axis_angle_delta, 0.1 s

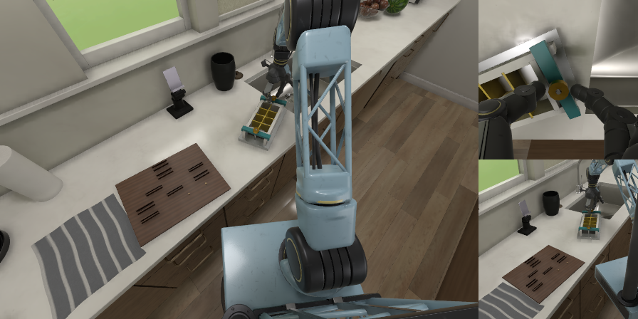R 820 -71 1012, 1 0 -100, 57 -82 0, 35, tips 0 -30 176, 30 124 157, 0 28 178, -30 125 156. Camera 11 196 1675, 55 -6 -83, -11 -99 0

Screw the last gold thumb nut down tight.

position: 0.0 0.0 0.0; rotation: -0.38 -0.89 0.25 0.1; gripper: 3.2; thumb: 0.0 0.3 0.0; index: 0.0 0.1 0.0; middle: 0.0 -0.3 0.0; ring: 0.0 0.0 0.0
